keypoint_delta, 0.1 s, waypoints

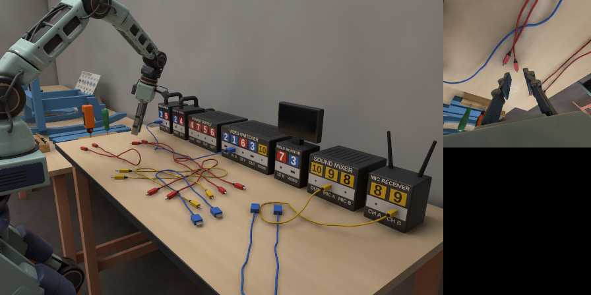R -333 346 1357, -30 95 0, 0 0 -100, 34. Base. Camera 415, 0 30 95, 100 0 0

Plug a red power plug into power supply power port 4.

R500503499501500490499500514 B500500500
